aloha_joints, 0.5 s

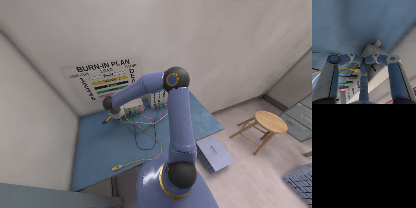R joints -157 -39 -112 114 -72 51 83, 517 196 826, 40 0 -91, 91 0 40, 7, tips 0 -13 134, 10 6 133, -9 5 133. Torso joints 394. Base. Camera 14 122 1418, 64 -25 -73, -37 -93 0
[-2.736, -0.677, -1.959, 1.997, -1.255, 0.886, 1.449, 0.05, 0.000, -0.013, 0.134, 0.010, 0.006, 0.133, -0.009, 0.005, 0.133, 0.394, 0.000, 0.000, 0.000]

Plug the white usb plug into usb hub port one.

[-2.738, -0.659, -1.968, 2.014, -1.295, 0.864, 1.487, 0.04, 0.000, -0.009, 0.132, 0.010, 0.006, 0.133, -0.009, 0.005, 0.133, 0.394, 0.000, 0.000, 0.000]
